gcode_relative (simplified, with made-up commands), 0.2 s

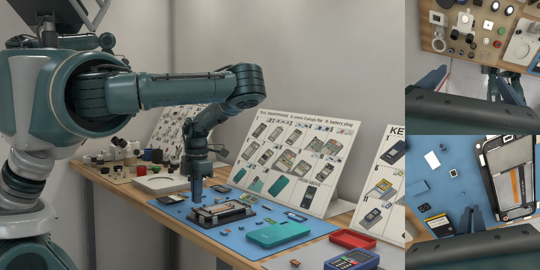R 390 -107 35, 0 0 -100, -13 -99 0, 7. L 365 430 295, 0 0 -100, 0 -100 0, 110. Base. Camera -278 -1026 415, 59 79 -17, 80 -60 1

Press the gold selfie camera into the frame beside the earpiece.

T1 G91 G1 X14.4 Y-17.1 Z11.7 A0.0 B0.0 C-13.2 S4.3
